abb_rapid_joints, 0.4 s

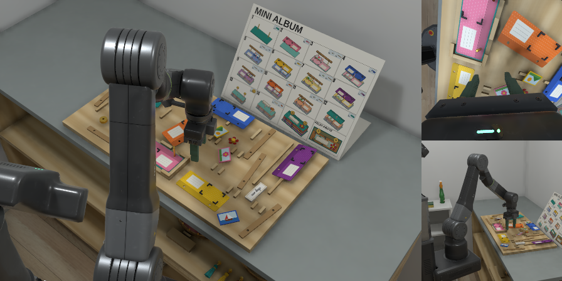R joints -11 35 94 2 51 96, 513 29 63, -1 2 -100, 100 7 -1, 58. Torso joints 415. Camera -380 -340 1145, 63 24 -74, 35 -94 0
MoveAbsJ [-11.2,35.0,94.5,1.7,50.8,95.8], vmax, fine, tool0;
g_MoveTo 58.3;
Set_torso [415.1];

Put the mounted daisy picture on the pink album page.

MoveAbsJ [-3.1,38.9,88.9,2.7,52.7,69.5], vmax, fine, tool0;
